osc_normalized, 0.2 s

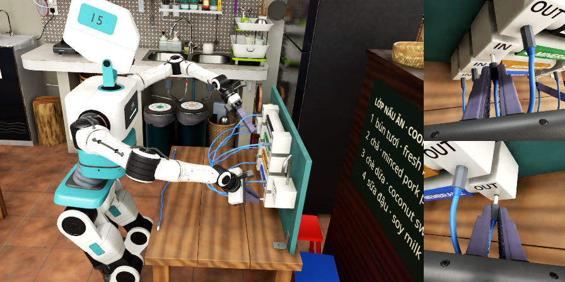R 650 -149 72, 56 49 -66, 3 -81 -58, 12. L 641 142 233, 60 -45 -67, 2 -82 57, 12. Base. Camera 493 -1317 885, -2 90 -44, 100 4 4

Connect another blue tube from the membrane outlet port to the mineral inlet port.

[0.032, 0.001, 0.004, -0.004, -0.008, -0.007, 1.00, 0.030, 0.004, 0.003, 0.003, -0.005, 0.006, 1.00, 0.000, 0.000, 0.000]
